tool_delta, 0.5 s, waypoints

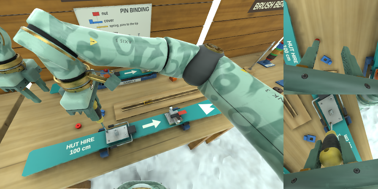R -143 287 181, 0 100 0, 9 0 -100, 33. L -391 311 275, -1 100 0, -2 0 100, 46. Base. Head 0 49. Camera 507, 0 75 66, 100 0 0

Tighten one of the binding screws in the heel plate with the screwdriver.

R499498504500500401467 L500501501500500500500 B500500500
